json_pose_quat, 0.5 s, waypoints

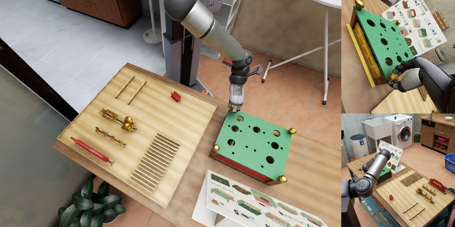R 531 -172 118, -1 2 -100, 80 -59 -2, 19, tips 13 23 104, 20 54 106, 5 54 105, -9 36 47. Base. Camera 725 -581 748, -43 23 -88, 51 86 -3
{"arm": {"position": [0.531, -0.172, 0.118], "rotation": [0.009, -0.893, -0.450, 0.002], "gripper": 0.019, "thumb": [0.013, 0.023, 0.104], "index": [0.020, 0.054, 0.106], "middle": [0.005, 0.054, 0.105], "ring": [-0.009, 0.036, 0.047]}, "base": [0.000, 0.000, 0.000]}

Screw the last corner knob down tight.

{"arm": {"position": [0.531, -0.172, 0.119], "rotation": [0.003, -0.992, 0.130, 0.002], "gripper": 0.005, "thumb": [0.014, 0.034, 0.101], "index": [0.019, 0.049, 0.104], "middle": [0.005, 0.049, 0.104]}, "base": [-0.001, -0.001, 0.000]}
